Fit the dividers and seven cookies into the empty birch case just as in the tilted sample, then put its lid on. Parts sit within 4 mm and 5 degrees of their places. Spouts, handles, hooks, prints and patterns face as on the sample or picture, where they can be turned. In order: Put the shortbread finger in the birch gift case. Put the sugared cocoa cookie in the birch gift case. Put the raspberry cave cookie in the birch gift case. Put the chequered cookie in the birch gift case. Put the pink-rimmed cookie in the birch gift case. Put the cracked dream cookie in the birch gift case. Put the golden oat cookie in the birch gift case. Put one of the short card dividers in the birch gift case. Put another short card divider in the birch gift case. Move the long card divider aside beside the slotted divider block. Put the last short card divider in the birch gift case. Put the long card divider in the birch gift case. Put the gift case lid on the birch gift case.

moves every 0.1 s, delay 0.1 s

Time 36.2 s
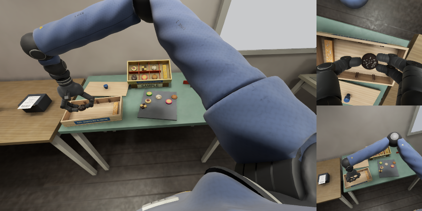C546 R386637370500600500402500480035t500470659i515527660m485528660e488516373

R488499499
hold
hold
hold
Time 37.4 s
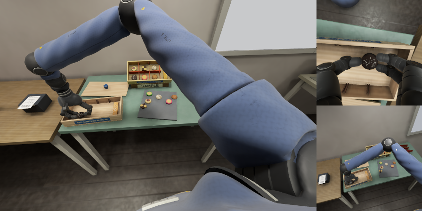C546 R381656370500600500401500485035t500470659i515526660m485528660e482528373

R500505499
hold
hold
hold
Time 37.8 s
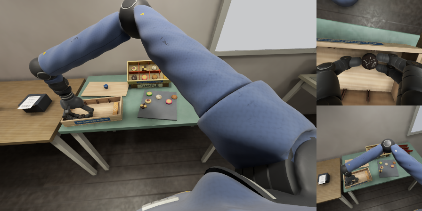C546 R381658370499600500401499485035t500470659i515526660m485528660e482530374

R500498498
hold
R500499498
R500499497
hold
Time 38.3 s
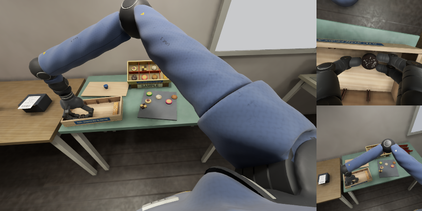C546 R381658370499600500401499485035t500470659i515526660m485528660e482530374

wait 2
Rt500502499i500498499m500498499
Rt500500499i500499500m500499500
Rt500498500i500502500m500502500
Rt500497500i500503500m500503500
Ri500503500m500503500
hold
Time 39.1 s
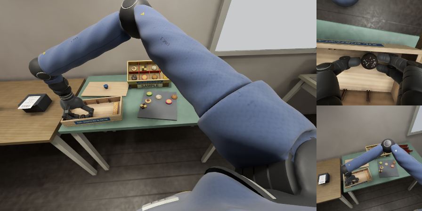C546 R381658369499600500401499485041t500467659i515529660m485530660e482529374

Rt500501500i500502500
Rt500501500i500502500
R500495499
R500487499
R507483501500500499500
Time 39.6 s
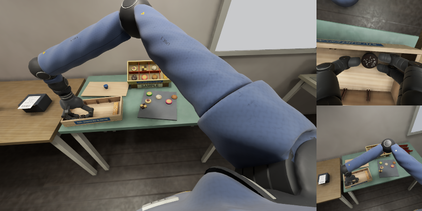C546 R381656369499600500401499485042t500467659i515531660m485531660e483528374

R522485503500500497500
R534491505501500495500e515488505
R540496507501501493500e513489504
R537503506501500492500
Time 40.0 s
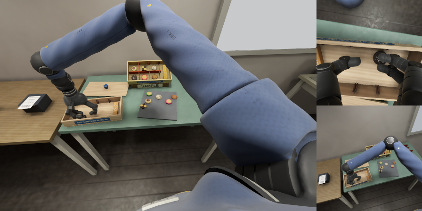C546 R393652372505600501401505485042t500467659i515531660m485531660e489523376

R528513505501500493500
R511516501500500495500
R489509497
R477501495
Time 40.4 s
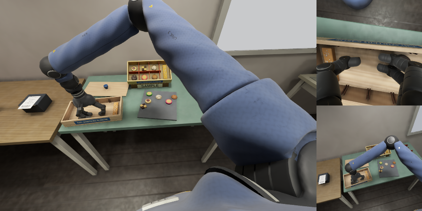C546 R399657373512599501402512485042t500467659i515531660m485531660e487525375

R479499494
R483499496501500500500
R486499497
R489499497
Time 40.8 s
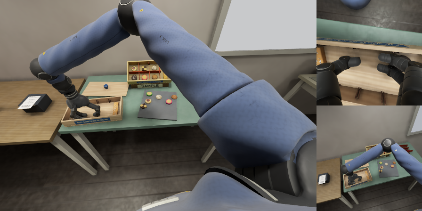C546 R391657372512599502402512485042t500467659i515531660m485531660e480527372

R494499498
hold
hold
hold
R503489499e500492498
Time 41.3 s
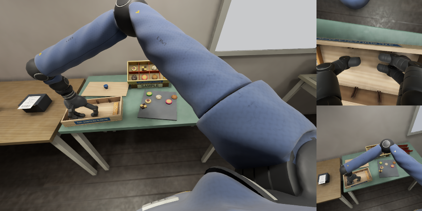C546 R390658371512599502402512485042t500467659i515531660m485531660e479527371

R505478500
R507463501e510476499
R511457502500502500500e512463495
R526467509500504501500e524466502
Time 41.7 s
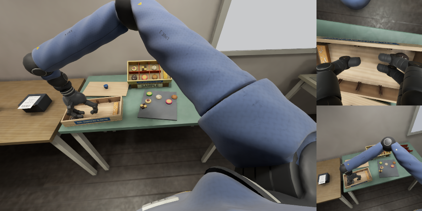C546 R392647372512599502402512485042t500467659i515531660m485531660e483515370

R541484515499506501500e541483515
R551496519499507502500e551496523
R553500521499507502500e554500523
R553500519499507502500e553501520
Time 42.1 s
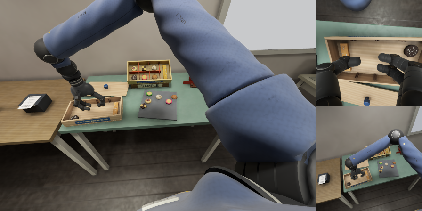C546 R409641378509600501401509494042t500467659i515531660m485531660e504510378

R552500518500507501500
R551499518500507501500
R551500518500507501500
R552500519500507501500
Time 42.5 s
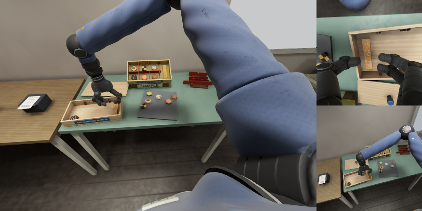C546 R431641387507600500400507504042t500467659i515531660m485531660e528510384

R552500519500507501500
R551500519500507502500
R551500519500507502500
R552501519500507501500
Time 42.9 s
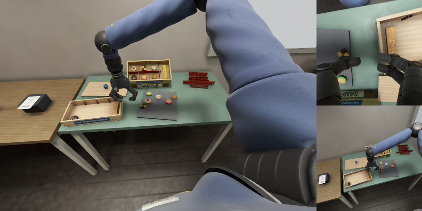C546 R453642395503600499401503514042t500467659i515531660m485531660e552513387

R551502519501507501500e552506499
R547508517501506501500e547508498
R542512515501506501500e541511498
R532515511500505501500e530514499
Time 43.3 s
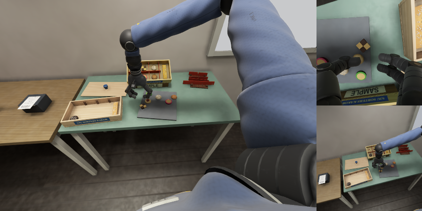C546 R473645403501600500403501524042t500467659i515531660m485531660e572516386

R520512507
R509507502500502500500
hold
hold
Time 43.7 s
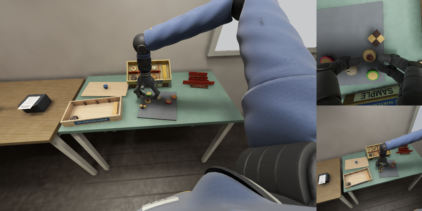C546 R481649406500600499404500528042t500467659i515531660m485531660e578519385

R499498499
hold
hold
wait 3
R498505498t500499500i500501500m500501500
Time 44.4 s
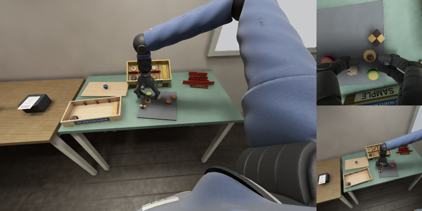C546 R481649406500600500404500528042t500467659i515531660m485531660e577519386

R498512498
R499516499
R500515499501500500500
R500512499
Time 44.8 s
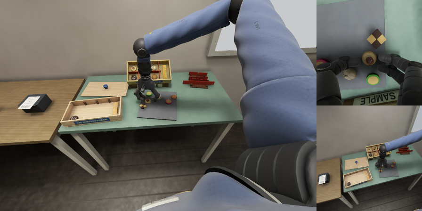C546 R481656406500600500404500528043t500467659i515532660m485532660e576523387

R500509498e498506502
R500504499
hold
hold
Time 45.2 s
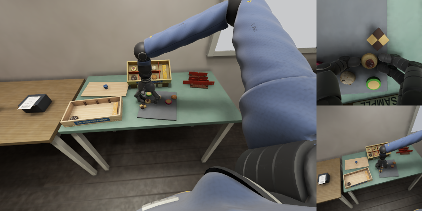C546 R481658406500600500404500528043t500467659i515532660m485532660e576524387

Rt500506500i500495500m500495500
hold
Rm500495500
Rt500503500i500495500m500495500
Rt500498500i500500501m500500501
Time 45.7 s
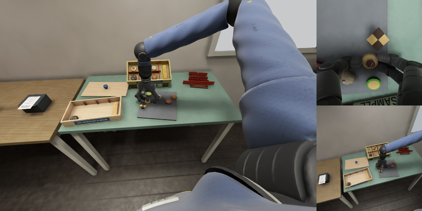C546 R481658406500600500404500528033t500471659i515527660m485527660e576524387

Rt500499499i500499499m500499499
Rt500501498i500499499m500499499
Rt500502499
R499499499t500503500i500498500m500497500
hold
Ri500497500
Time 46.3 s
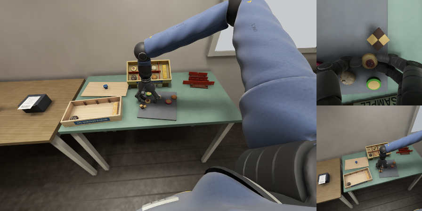C546 R481658406500600500404500528033t500471658i515527660m485526660e576524387

Rt500503499
Rm500497499
R500495499
R500488499
R499475499500499500500
R498462498500498500500e505479493
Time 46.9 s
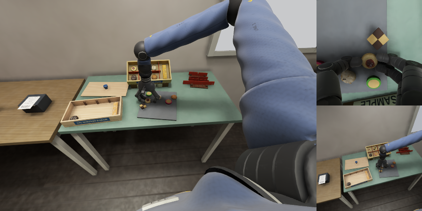C546 R481656406500600500404500528032t500472658i515526660m485526660e577522386

R490455496500497500500
R477456493500496500500
R462468490500494499500
R452485488500494499500e455491504
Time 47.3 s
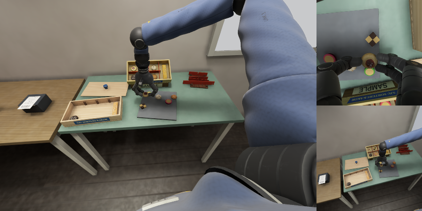C546 R474638404499600501403499523032t500471658i515526660m485526660e571512385

R445496486500494500500e449496505
R445499486500494500500e449500504
R446499485500493500500e449502502
R446499485500493500500e449502500
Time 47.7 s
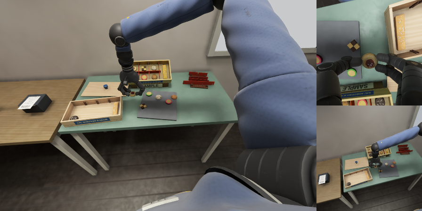C546 R453637399501600500401501514032t500472658i515526660m485526660e550510386

R446499485500494501500e450504499
R446499485500494501500e450505497
R446499486500494501500e450505495
R445499485500494501500e448506493
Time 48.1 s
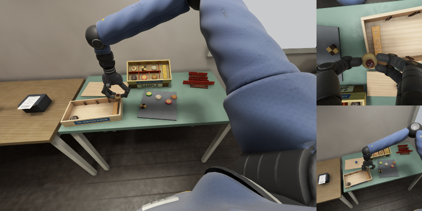C546 R430637394500600500400500505032t500472658i515526660m485526660e528511384

R445499485501494500500e448506491
R445500485501494500500e448507488
R445499485501494501500e449507486
R445499485500494501500e450507484
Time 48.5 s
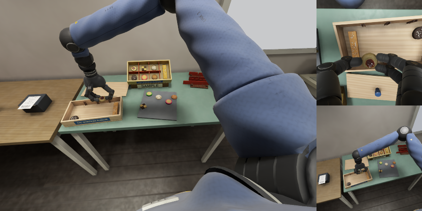C546 R407637388501600500400501496032t500472658i515526660m485526660e506512379

R447499486500494501500e450508483
R449500486500494501500e451509481
R456500488501495501500
R467499491501496501500
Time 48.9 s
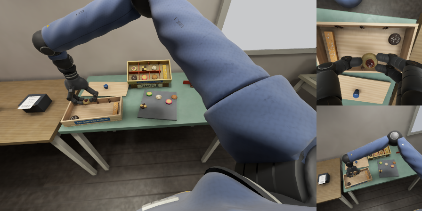C546 R386637383500600499401500488032t500472658i515526660m485526660e487514372

R481498495
hold
R499499498500499500500
hold
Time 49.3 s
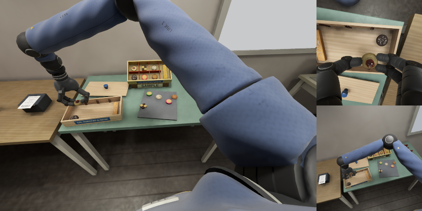C546 R379637382500600500401500485032t500472658i515526660m485526660e482515370

hold
hold
R499505506
R498513514
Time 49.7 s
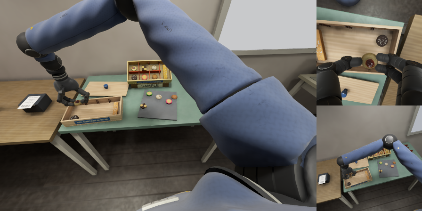C546 R379637382500600500401500484032t500472658i515526660m485526660e482516370

R497525518
R497534517e490526502
R498536510501501501500e490525502
R499531503
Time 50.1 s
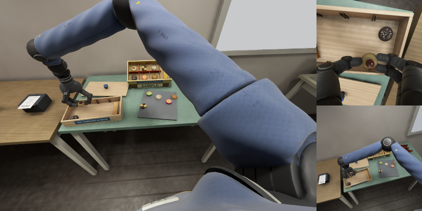C546 R378649389500600499401500484032t500472658i515526660m485526660e479525370

R499523498
R500515498
R500506498i500497498
R500501499
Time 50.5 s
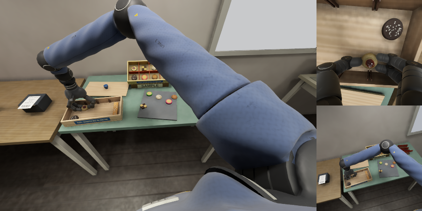C546 R378658389500600500401500485032t500472658i515526660m485526660e478530371

hold
hold
Ri500498499m500498499
Rt500501500i500499500m500499500
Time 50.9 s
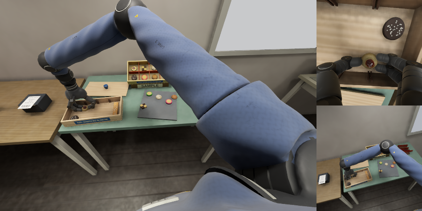C546 R378659389499600500401500485032t500471659i515526660m485526660e478530371

Rt500499500i500501500m500501500
Rt500498500i500502500m500502500
Rt500497500i500503500m500503500
hold
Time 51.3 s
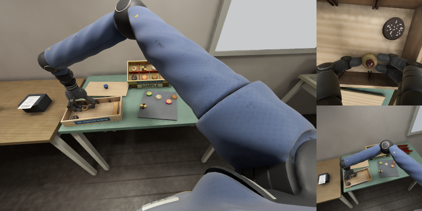C546 R378659389499600500401500485037t500469659i515528660m485528660e478530371

Rm500502500
Ri500501500
R500498498m500501500
R500491498
R502484499500500499500
R514483502500500498500
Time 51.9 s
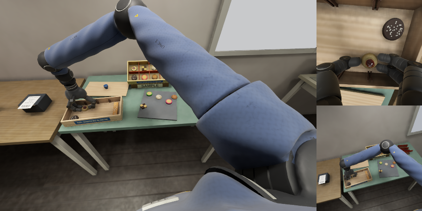C546 R378657389499600500401500485039t500468659i515529660m485530660e479528371

R528488504501500496500
R537494506501500494500e513490505
R539499506501500493500e508492503
R532507505501500493500
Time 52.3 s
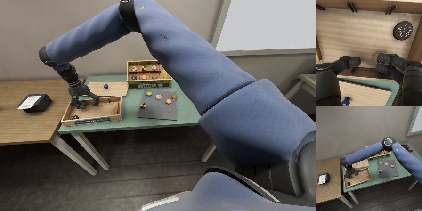C546 R390653391506600501401506485039t500468659i515529660m485530660e485523374

R519514502500500494500
R499512498
R483505496
R478499495
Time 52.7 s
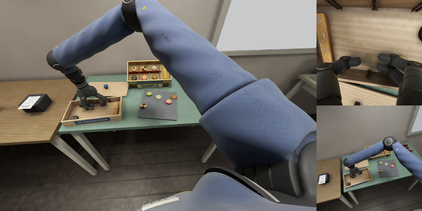C546 R395658392512599501402512485039t500468659i515529660m485530660e481526372

R481498495
R485498496501500500500
R487499496
R492499497
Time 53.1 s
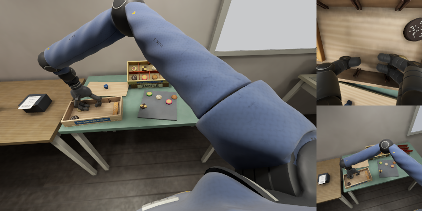C546 R388657391512599502402512485039t500468659i515529660m485530660e475528369

hold
R500499499
hold
hold
hold
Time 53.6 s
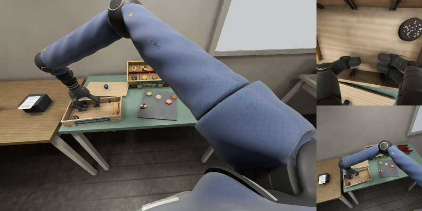C546 R386658391512599502402512485039t500468659i515529660m485530660e475528369

R502489499
R505477500e504485498
R508463500500499500500
R513457500500497500500
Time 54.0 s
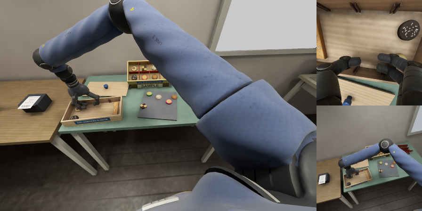C546 R388649391512599502402512484039t500468659i515529660m485530660e478521368

R529467501500495501500
R546484501499494502500e547481520
R556496502499493502500e555487523
R557500501499493502500e555491521
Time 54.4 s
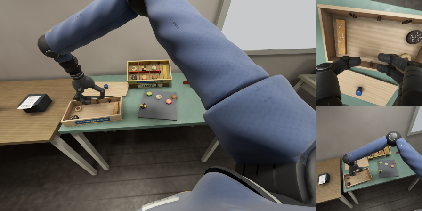C546 R404641392509600503403510476039t500468659i515529660m485530660e496511375

R556501501498493502500e555492518
R556499500498493501500
R556499501499493501500
R556500501499493501500
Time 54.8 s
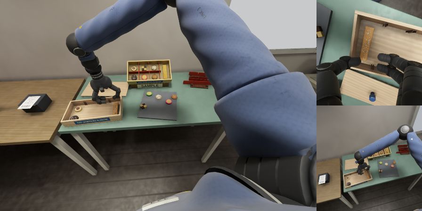C546 R428641392506600503406507466039t500468659i515529660m485530660e521507382

R556501501498493502500e557497509
R556501501498493502500e556497506
R556500501499493501500e557498504
R555502501499493501500e555501502
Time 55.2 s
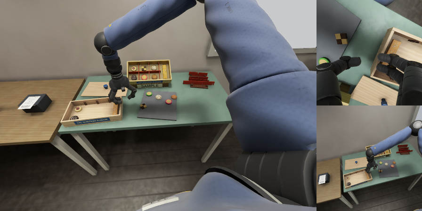C546 R451642393502600502410503456039t500468659i515529660m485530660e545505384

R551508500499493501500e557516505
R547513500499493501500e554528507
R536516500499495500500
R522512500499497500500
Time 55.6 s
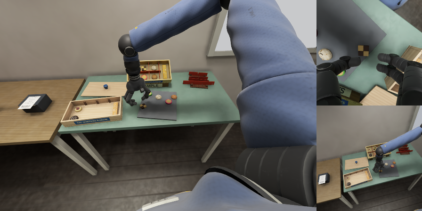C546 R470647393500600501415500448039t500468659i515529660m485530660e566512385

R509506499
R502501499
hold
hold
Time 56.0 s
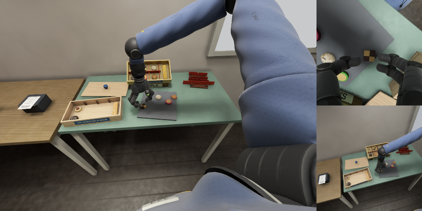C546 R473649394500600500415500447039t500468659i515529660m485530660e569513386

R500506499t500499500i500502500m500502500
R500512499
R500516498
R499516498
